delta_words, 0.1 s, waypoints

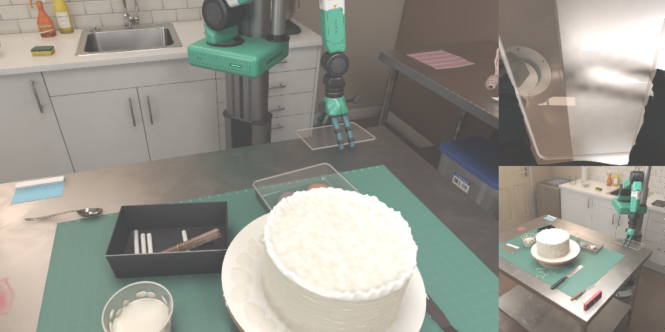R 283 645 1086, 10 99 -12, 27 -14 -95, 126, tips 18 -83 142, 18 88 139, -18 89 139, -18 -84 141. Camera 638, 0 57 82, 100 0 0

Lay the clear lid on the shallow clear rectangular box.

R left 3 down 6 away 3 tipaway 1t500511503i500480507m500479507r500515505
